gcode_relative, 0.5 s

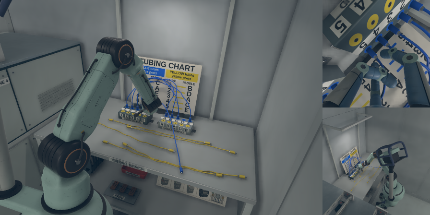R 601 -63 79, 75 33 -58, 52 25 82, 28, tips 0 28 100, 18 7 144, -17 6 144. Base. Camera -447 -423 712, 84 22 -49, 28 -96 4

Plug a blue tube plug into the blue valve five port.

G91 G1 X0.0 Y0.0 Z0.0 A0.0 B0.0 C0.0 S28.0
M100 (thumb) 0.0 0.1 2.1
M100 (index) -1.0 0.0 0.3
M100 (middle) 1.1 0.4 0.6
